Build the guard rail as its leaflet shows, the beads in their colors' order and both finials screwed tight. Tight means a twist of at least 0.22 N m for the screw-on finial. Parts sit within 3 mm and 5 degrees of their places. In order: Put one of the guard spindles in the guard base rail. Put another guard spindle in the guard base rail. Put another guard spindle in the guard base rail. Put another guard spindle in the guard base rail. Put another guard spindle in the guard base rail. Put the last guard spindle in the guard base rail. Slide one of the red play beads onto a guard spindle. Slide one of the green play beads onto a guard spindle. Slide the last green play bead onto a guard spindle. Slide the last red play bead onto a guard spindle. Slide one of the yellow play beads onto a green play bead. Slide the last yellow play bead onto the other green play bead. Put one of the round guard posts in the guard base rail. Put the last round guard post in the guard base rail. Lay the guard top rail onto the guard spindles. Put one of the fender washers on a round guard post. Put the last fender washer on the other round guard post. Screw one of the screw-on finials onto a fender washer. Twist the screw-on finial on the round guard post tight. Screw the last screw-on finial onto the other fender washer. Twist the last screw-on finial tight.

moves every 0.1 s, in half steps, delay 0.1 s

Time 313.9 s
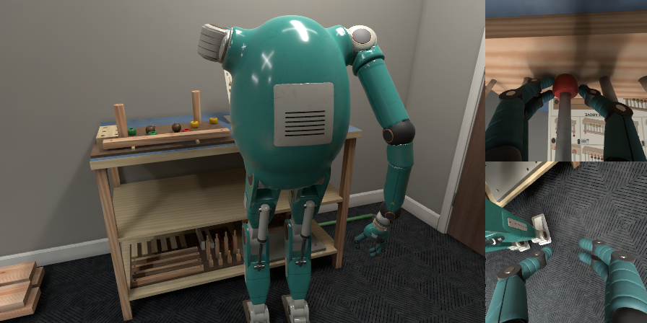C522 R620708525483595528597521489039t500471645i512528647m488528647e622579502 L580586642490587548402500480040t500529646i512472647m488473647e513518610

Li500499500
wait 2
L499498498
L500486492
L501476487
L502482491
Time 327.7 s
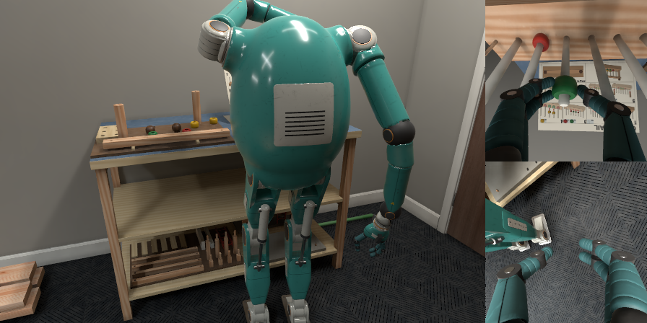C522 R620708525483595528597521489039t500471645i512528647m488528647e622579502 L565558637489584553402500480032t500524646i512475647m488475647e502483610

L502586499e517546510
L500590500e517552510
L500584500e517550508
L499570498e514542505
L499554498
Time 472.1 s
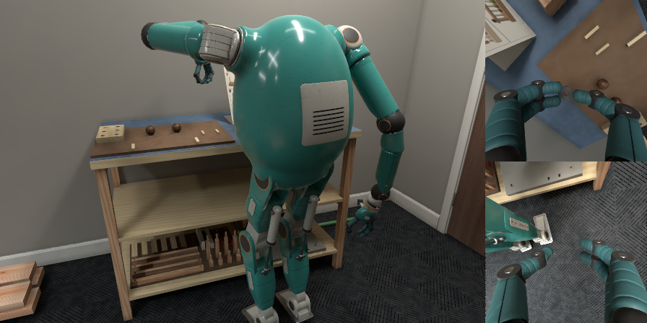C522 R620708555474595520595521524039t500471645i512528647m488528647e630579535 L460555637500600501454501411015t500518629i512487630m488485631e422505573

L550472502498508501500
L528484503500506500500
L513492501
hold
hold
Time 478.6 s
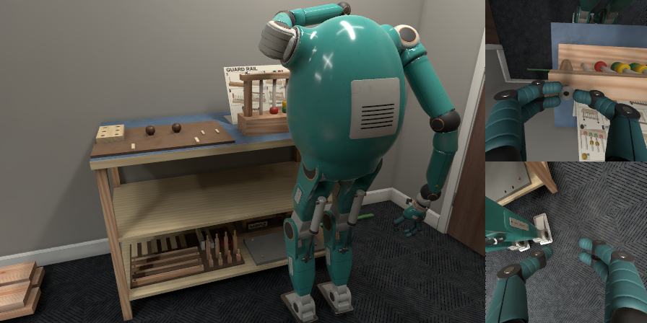C522 R671708556478595524598521507039t500471645i512528647m488528647e677579534 L611542651500600500404500471015t500518630i512487630m488485631e543495621

L500500500
hold
hold
L500500500
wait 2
L500502500t500496498
L500504500
L500506500
L500508500
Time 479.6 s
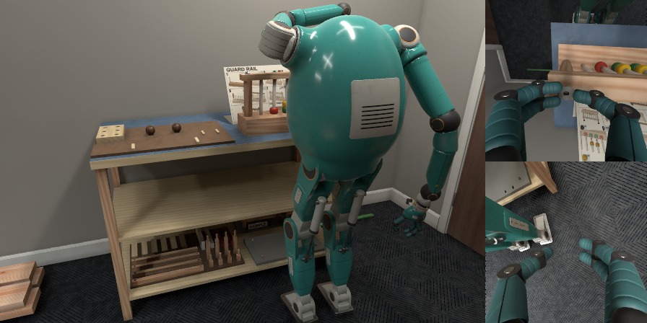C522 R671708556478595524598521507039t500471645i512528647m488528647e677579534 L610543651500600500404500471015t500518630i512487630m488485631e543496622

L500508500
L500508500e499496498
L500508500
L500508500
L500512500
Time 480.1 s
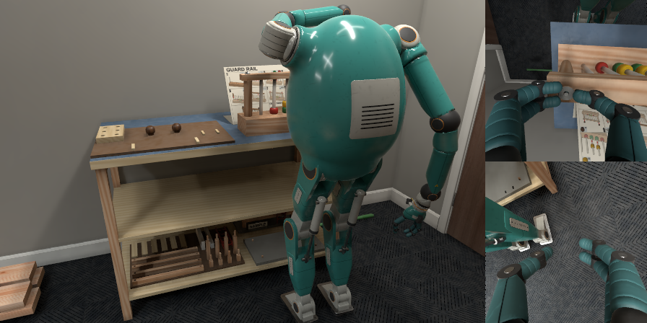C522 R671708556478595524598521507039t500471645i512528647m488528647e677579534 L611545651500600500404500471015t500518630i512487630m488485631e542496621

L500508500
hold
hold
Lt500497499
Lt500499499i500501499m500501499
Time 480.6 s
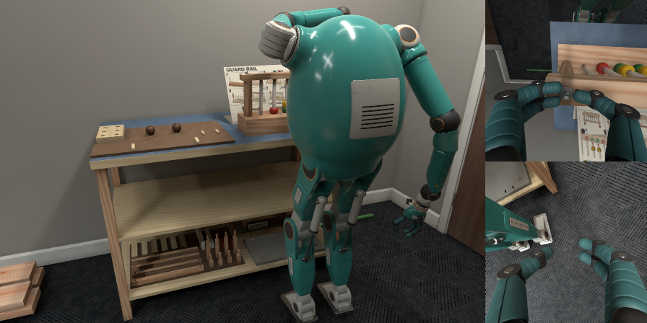C522 R671708556478595524598521507039t500471645i512528647m488528647e677579534 L611546651500600500404500471015t500518630i512487630m488485631e542497622

Lt500501500i500499500m500499500
Lt500502500i500498500m500498500
Lt500504500i500496500m500496500
Lt500508500i500490500m500491500
Lt500506500
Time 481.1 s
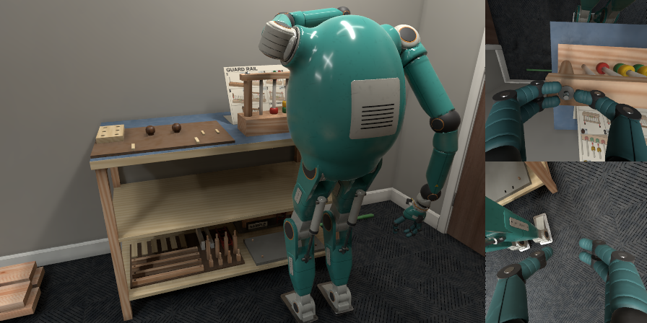C522 R671708556478595524598521507039t500471645i512528647m488528647e677579534 L610546651500600500404500471020t500521630i512484630m488483631e542497622

Lt500503500
hold
hold
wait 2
L500498500
L500492500
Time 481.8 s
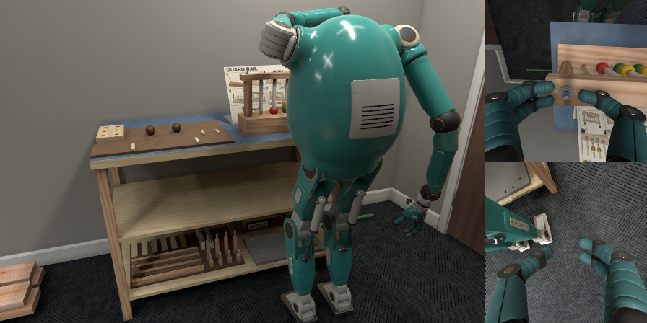C522 R671708556478595524598521507039t500471645i512528647m488528647e677579534 L610546651500600500404500471032t500525630i512476630m488476631e542497622

L500484500
L500472500
L500464500
L500468500
L500478500
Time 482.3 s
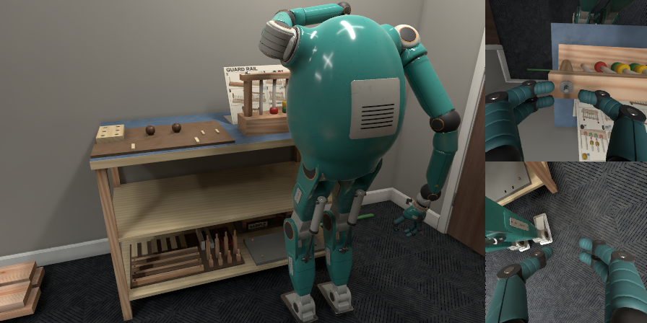C522 R671708556478595524598521507039t500471645i512528647m488528647e677579534 L611539651500600500404500471032t500525630i512476630m488476631e543493621

L500488500
hold
hold
hold
Lt500504504i500496504m500496504
Lt500517513i500482513m500483513
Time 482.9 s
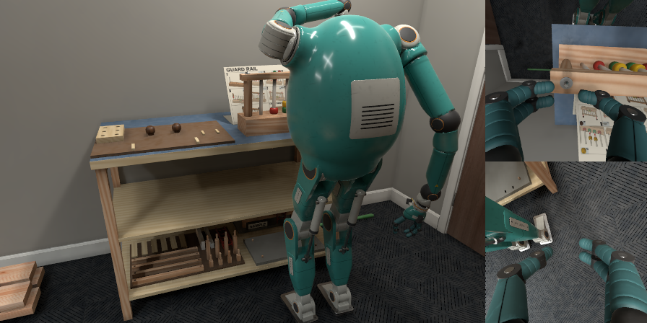C522 R671708556478595524598521507039t500471645i512528647m488528647e677579534 L611537651500600500404500471033t500526630i512476631m488475632e543492621

Lt500533517i500464517m500465517
Lt500540512i500460512m500461512
Lt500534504i500467504m500467504
Lt500520499m500482499
Li500492499m500492498
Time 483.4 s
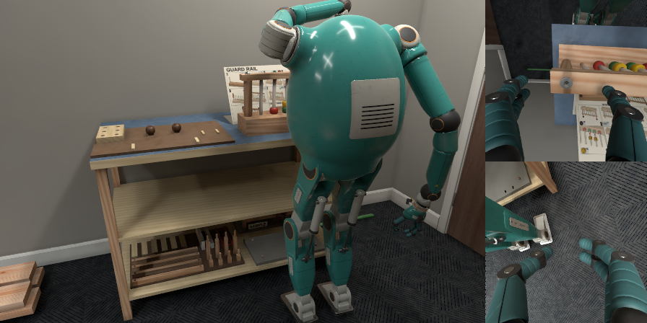C522 R671708556478595524598521507039t500471645i512528647m488528647e677579534 L611537651500600500404500471126t500574646i512428647m488428647e543492620

Lt500503499
Lt500498500i500502500m500501500
L498492501500492500500t500489500i500511500m500510500
L494482500500482500500t500488500i500512500m500512500
L469474493500468500500t500490499i500511499m500511499
L439470487500454500500t500493499i500510499m500511499
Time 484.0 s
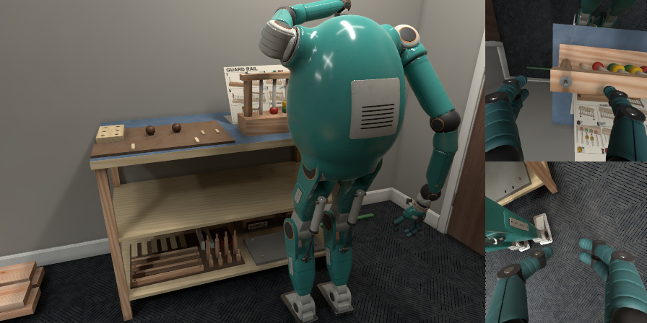C522 R671708556478595524598521507039t500471645i512528647m488528647e677579534 L608534650500600500409500459107t500563646i512439647m488439647e541490621

L404474481500450500500t500494500i500511500m500512500e400484503
L382482477500452500500t500494500i500512500m500513500e379486496
L373492473500458500500t500494500i500513500m500513500e369476482
L371498472498464501500t500493500i500512500m500512500e370478470
L371500472498470501500t500492500i500510500m500505500e377492464
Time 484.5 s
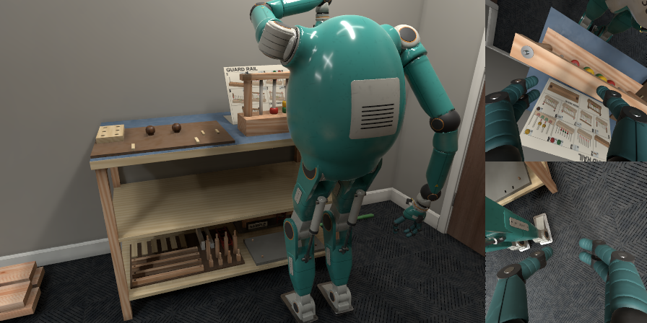C522 R671708556478595524598521507039t500471645i512528647m488528647e677579534 L581530645501600502431502427083t500555646i512454646m488454646e509485618

L371502472498472501500t500491500i500505500m500505500e383504456
L371508473496474501500t500491500i500504500m500504500e388510449
L371506473499476502500t500491500e393508437
L371510473499476502500t500501500i500503500e399512429
L373508471498474501500t500499500i500501500e405510419
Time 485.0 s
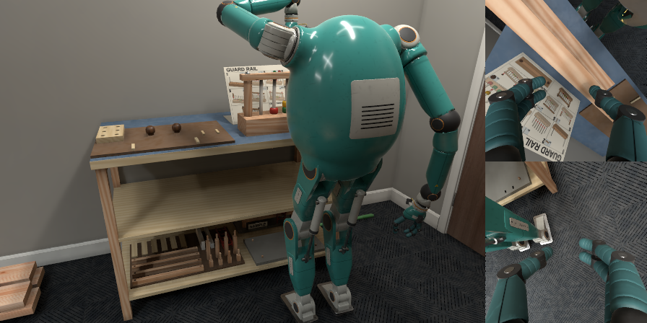C522 R671708556478595524598521507039t500471645i512528647m488528647e677579534 L546531638500600501452501412064t500542646i512462647m488462646e478487602

L373510473498472501500t500499500i500501500m500501500
L373510473498468501500t500493499i500503500m500503500
L373508473501464502500t500496500i500499500m500501500
L373510473501464502500i500502500m500502500
L373510473498466501500i500499500m500499500
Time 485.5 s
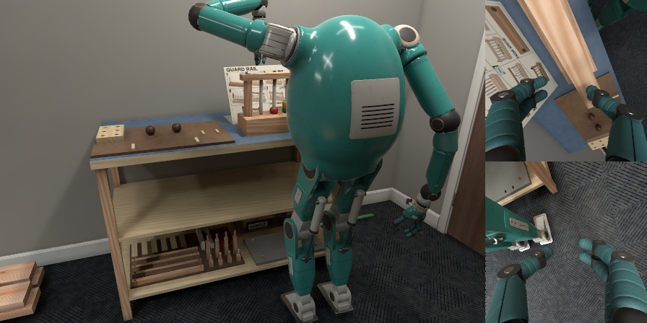C522 R671708556478595524598521507039t500471645i512528647m488528647e677579534 L508534630500600501483501401059t500539646i512463647m488463646e457491576

L373512473498468501500i500499500
L373514473501468502500e474498408
L374518475501468502500e482496414
L374522475500466500500
L376528474498464501500
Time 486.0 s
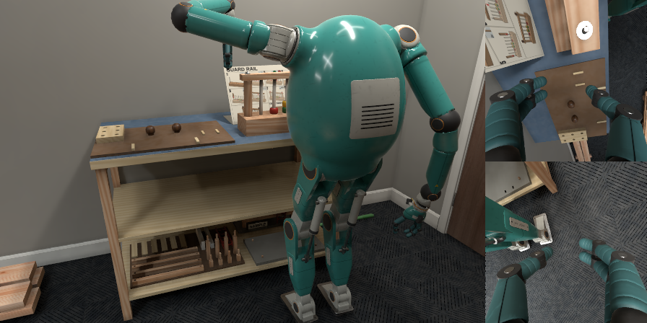C522 R671708556478595524598521507039t500471645i512528647m488528647e677579534 L477538623500600501511500401060t500539646i512463646m488463646e450491552

L379536473499464502500
L380544475501460502500
L386556476501458502500
L391566477501454502500
L402580480501452502500
